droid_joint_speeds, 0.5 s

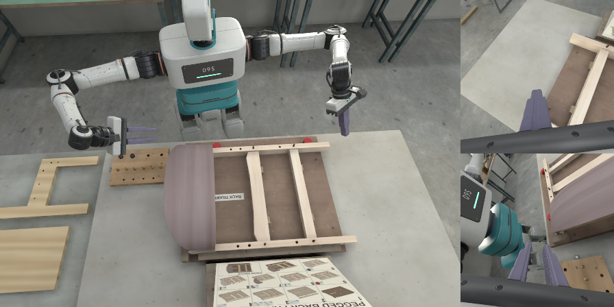R joints 123 78 -115 101 -32 96 -27, 325 -267 1070, -32 70 -64, 69 -29 -66, 26. L joints 120 81 -101 110 -103 89 53, 483 476 1060, 45 22 -87, 45 -89 1, 0. Torso joints 340. Base. Camera 924 -89 1911, -47 11 -88, 23 97 0

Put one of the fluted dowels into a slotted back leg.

[0.06, 0.16, 0.13, 0.53, -0.54, -0.07, -0.34, 0.80, 0.00, 0.00, 0.00, 0.00, 0.00, 0.00, 0.00, 1.00, 0.000, 0.000, 0.000, 0.000]
